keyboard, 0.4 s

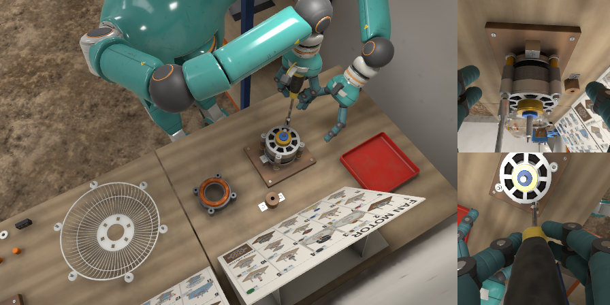R 147 677 527, 0 100 0, -84 0 54, 15, tips 0 -17 145, 12 15 146, -12 16 146. L 223 804 525, -50 82 -28, 48 -1 -88, 105, tips 0 61 146, 12 -60 147, -12 -61 147. Base. Camera 930, -2 88 47, 100 3 0

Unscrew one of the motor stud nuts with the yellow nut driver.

R> a2 s1 e52 x15
